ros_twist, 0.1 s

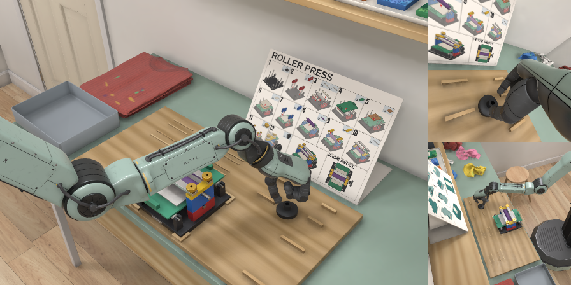R 774 -102 78, 3 -2 -100, 85 -52 3, 19, tips 20 29 149, 20 83 150, 8 52 89, -13 48 80. Base. Camera 174 -765 965, 40 67 -62, 84 -54 -4

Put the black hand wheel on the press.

twist: {linear: {x: -0.003, y: -0.009, z: 0.000}, angular: {x: 0.49, y: -0.18, z: 0.09}}
gripper: {position: 0.026}
thumb: {thumb_x: 0.000, thumb_y: -0.030, thumb_z: 0.000}
index: {index_x: 0.000, index_y: 0.030, index_z: 0.000}
middle: {middle_x: 0.000, middle_y: 0.000, middle_z: 0.000}
ring: {ring_x: 0.000, ring_y: 0.000, ring_z: 0.000}
cmd_vel: {linear: {x: 0.000, y: 0.000}, angular: {z: 0.00}}
